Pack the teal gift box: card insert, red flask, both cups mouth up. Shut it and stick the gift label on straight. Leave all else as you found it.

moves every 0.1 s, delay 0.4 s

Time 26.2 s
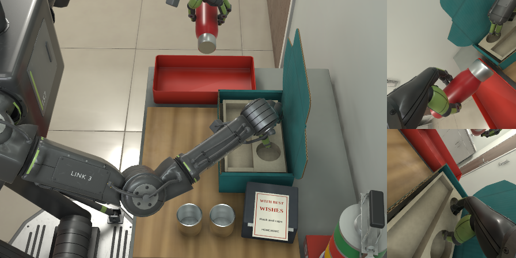C550 R546756453530595500502499600044t515516624i523575626m506575625r490542556l478541551e471720389 L508716521496597524400496503052t516486624i524419625m506420625r490457556l478458551e447699568

hold
hold
hold
hold
hold
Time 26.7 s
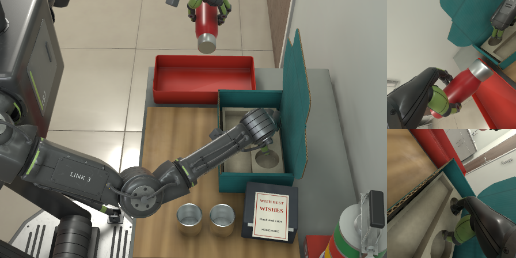C550 R546761452530595500502499600044t515516624i523575626m506575625r490542556l478541551e470722390 L508716521496597524400495503052t516486624i524419625m506420625r490457556l478458551e447699568

hold
R499497499t500511499i500494499m499495499 L499497499t501478496i499510499m500511498
R498496499t500503500i500498500m500499500 Lt502468492i498515498m500516496
R498496499t500499500i500502500m500502500 Lt502466492i498516498
R498495498t500497500i500504500m500504500 Lt502465491i499518497m500518496
R497486498t500494500i500508500m500507500r500500501l500500501
R494475497t500489500i500512500m500511500r500500503 L499499496
R486464491499502499500t500492500i500509500r500499503l501498505 L503502482t502467491i498516497m499517495
R477459483499504498500t500496500r500498507l500499504 L509506467501500499500t501468492i498515498m499516496e525503481
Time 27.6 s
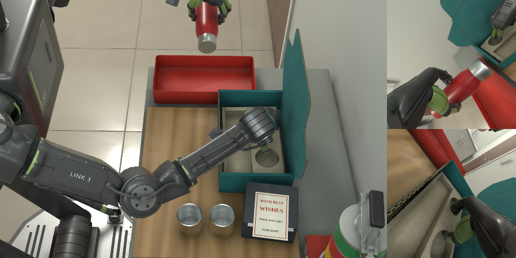C550 R546761452530595500502499600048t515515625i524577626m506577625r490542556l478541551e470722390 L508715521496597524400495503051t516485624i524420625m506420625r490457556l478458551e447699568

R470461472500505498500i500500499m500501500r500499505l500499502 L513510456t501470493m499515496e531499475
R465468463500505498500r500500504l500500502 L514511451t501471493i499514498e532497472
R462480456500505498500r500500502 L514512449t501472493m500514496e532497468
R460492452499505498500r500500502 L514512450t501472494e530501464
R460498450499505498500l500500502 L514512451t501473494i499513498m500514497
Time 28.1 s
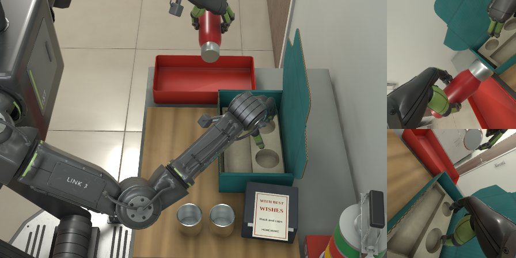C550 R539744448533595498506500600069t515505625i524589626m506589625r490540562l478540556e470721383 L511718512497597524400496503050t515485625i524420625m506420626r490457556l478458551e453700564

R460499450499505498500 L514512451
R461500450500506498500 L514512451501501500500
R461500450500506498500l501499501 L514512451
R461500450499505498500 L514513454
R462503453499505498500 L513516458
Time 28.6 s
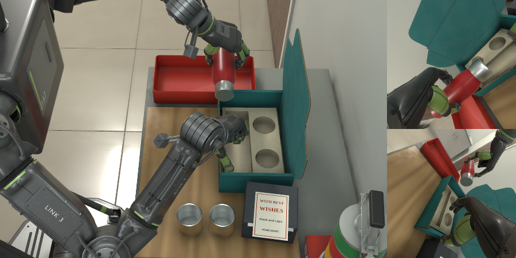C550 R519737423537593494515500599069t515505625i524588625m506588625r490540566l478540558e457727359 L519725485497597525400496503051t515486624i524420625m506420626r490457556l478458551e469700545

R471514466499505499500 L511519468
R483524481499504499500 L510521478e503506479
R493518494499503499500 L509523486e501506486
R498506500 L508521490
L504512495
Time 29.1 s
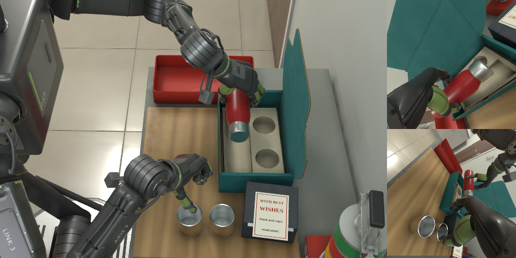C550 R499738398540591490525500597069t515505625i524588625m506588625r490540566l479539560e430725334 L527734460497597526400496504051t515486624i524420625m506420626r490457556l478458551e479703522

L500503498500500499500
hold
L498498501
hold
hold
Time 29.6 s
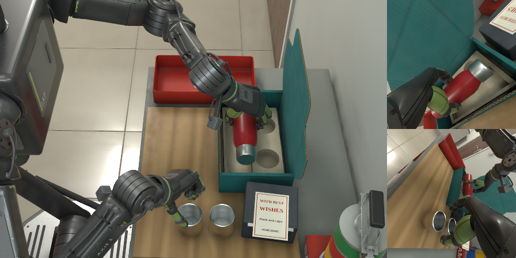C550 R496744395541590487528501596069t515505625i524588625m506588625r490540566l479539560e420725330 L531744454497597526400496504051t515486624i524420625m506420626r490457556l478458551e479707513

L500498502
R500500502 L500498503
L499498503
R499499502
hold
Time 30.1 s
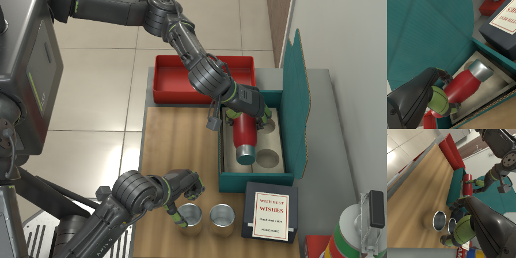C550 R496744394541590487528501596069t515505625i524588625m506588625r490540566l479539560e420725330 L531744454498597526400497504051t515486624i524420625m506420626r490457556l478458551e479707513

hold
R498506501 L497506501
R498513501 L494513500501500500500
R498516502 L493517500
R499515502501500500500 L493515500501499500500
R499515502 L494514501
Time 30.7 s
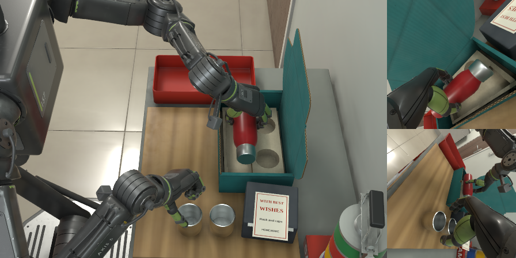C550 R496745395541590487528501596069t515505625i524588625m506588625r490540566l479539560e421725330 L531744454498597526400497504051t515486624i524420625m506420626r490457556l478458551e479707514

R498514501 L496511501
R499508501500499500500 L498509501
R499502501 L499507501
hold
L499500501
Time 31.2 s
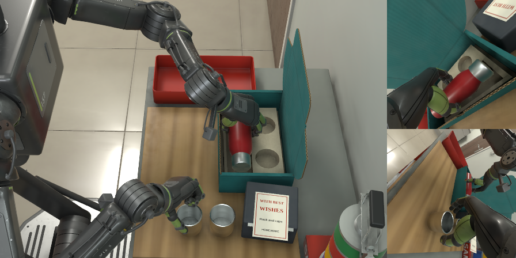C550 R496753395540591488528500596069t515505625i524588625m506588625r490540566l479539560e417727331 L528753454497596527400496503051t515486624i524420625m506420626r490457556l478458551e477711514

hold
hold
Rt500511500i500486501m500488500 Lt501486498i500507499m500507498
L499498501t500501500i500501500m500501500
Rt500510500i500490500m500489500 L499497501t500502500i500498500m500498500
Rt500499500i500499500m500500499 L499494501t500503500i500495500m500496500
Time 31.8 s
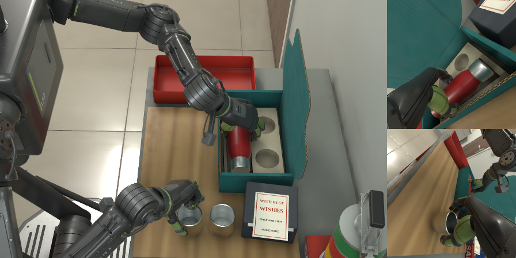C550 R496755395540591489527500596069t515505625i524588625m506588625r490540566l479539560e416728331 L528756454497596527400496503051t515486624i524420625m506420626r490457556l478458551e477713514

Rt501512499i499493499m500496499r500500499l500500499 L498485501500501500500t500503500m500495500
Rt502525496i499487498m500490497r500500497l500500497 L496475503501504499500i500499500m500499500
Rt503534492i498483496m500485496l501500497 L491466510503513495500t500502500i500502500r500501502l500501501e502483522
R499496501i498483496r500500497 L485463517505524492500t500501500r500502506l500500503e498480539
R498481501t503534492i498480496m499483496r500500497l501501497 L483463523506530491500t500499500r500500505l500501504
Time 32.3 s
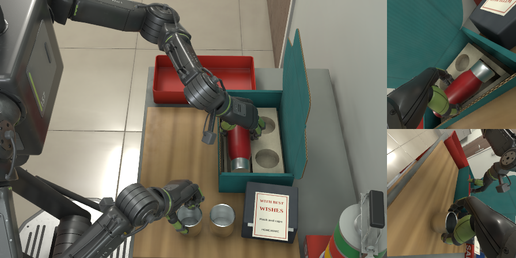C550 R496755395540591489527500596054t515510625i524578626m506579625r490540566l479539560e416728331 L528755454497596527400496503057t515489625i524416625m506417626r490457556l478458551e477713514

R498464501t502533492 L486467527506532490500r500501503l501502506
R499453501500501500500t502532493r500500497l500500498 L496473531506532490500r500502504
R501452504t502530493i498482496m500485496r500500497l500500498 L505480535507532490500
R509458515500499500500t502528495i498484497m500487497l500500498 L513487539507532490500r500501503l500500502
R517468528500497500500t501526495i498485497m500488497r500501498l500501498 L518491542506532490500r500500502
